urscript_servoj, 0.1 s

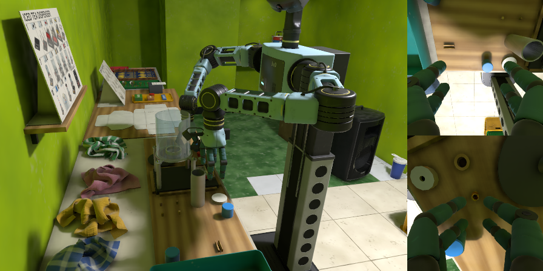R joints 84 57 -122 109 -105 51 -103, 405 -232 838, 4 10 -99, 94 -35 0, 22, tips 19 -19 131, 19 19 131, -19 19 131, -19 -19 131. L joints 90 72 -93 117 -92 87 -46, 421 294 1023, 0 0 -100, -1 -100 0, 77, tips 18 47 132, 19 -47 131, -19 -47 132, -19 47 132. Torso joints 774. Base. Camera 640 1082 1484, -21 -89 -40, -97 23 2
servoj([1.4707, 0.9906, -2.1247, 1.8974, -1.8374, 0.8853, -1.7908]) # right
rq_move(204) # right
set_thumb([0.019, -0.019, 0.131]) # right
set_index([0.019, 0.019, 0.131]) # right
set_middle([-0.019, 0.019, 0.131]) # right
set_ring([-0.019, -0.019, 0.131]) # right
servoj([1.5627, 1.2537, -1.6210, 2.0335, -1.5994, 1.5179, -0.7997]) # left
rq_move(78) # left
set_thumb([0.018, 0.047, 0.132]) # left
set_index([0.019, -0.047, 0.131]) # left
set_middle([-0.019, -0.047, 0.132]) # left
set_ring([-0.019, 0.047, 0.132]) # left
set_torso([0.774])
set_base([0.000, 0.000, 0.0000])

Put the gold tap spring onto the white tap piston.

servoj([1.4314, 0.9470, -2.1490, 1.8390, -1.8572, 0.8325, -1.7813]) # right
rq_move(211) # right
set_thumb([0.019, -0.016, 0.131]) # right
set_index([0.019, 0.017, 0.131]) # right
set_middle([-0.019, 0.017, 0.131]) # right
set_ring([-0.019, -0.016, 0.131]) # right
servoj([1.5619, 1.2533, -1.6215, 2.0329, -1.6000, 1.5170, -0.7998]) # left
set_middle([-0.019, -0.048, 0.132]) # left
set_ring([-0.019, 0.047, 0.131]) # left
